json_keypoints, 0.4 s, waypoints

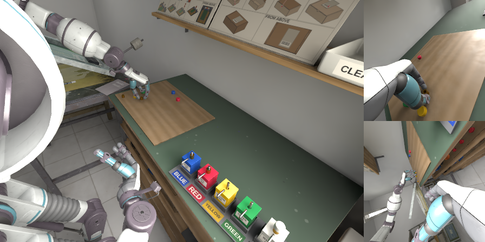R 224 25 906, -29 82 50, 51 57 -64, 119, tips 21 -14 152, 30 130 154, 6 130 154. L 515 436 809, 0 0 -100, -89 46 0, 6, tips 22 -39 153, 24 -76 155, 9 -54 92. Base. Camera 171 -463 1395, 45 63 -63, 83 -56 3
{"right": {"points": [259.1, -73.5, 846.4, 188.3, -15.3, 950.5, 259.3, 64.3, 861.4], "thumb": [21.3, -13.6, 151.9], "index": [29.9, 129.6, 153.6], "middle": [5.8, 130.3, 154.5]}, "left": {"points": [515.8, 436.9, 929.3, 504.0, 442.3, 809.4, 526.7, 430.4, 809.3], "thumb": [21.6, -39.3, 153.0], "index": [23.8, -76.1, 154.6], "middle": [8.9, -54.5, 92.5]}, "base": [0.0, 0.0, 0.000]}

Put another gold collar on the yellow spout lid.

{"right": {"points": [259.4, -73.4, 846.8, 188.2, -15.4, 950.7, 259.3, 64.4, 861.8], "thumb": [21.3, -13.5, 151.9], "index": [30.0, 129.6, 153.6]}, "left": {"points": [515.8, 436.9, 929.3, 506.5, 441.1, 809.3, 524.1, 431.6, 809.3], "thumb": [21.6, -41.9, 153.1], "index": [24.2, -73.0, 154.8], "middle": [8.9, -54.5, 92.6]}, "base": [0.4, -0.2, 0.000]}
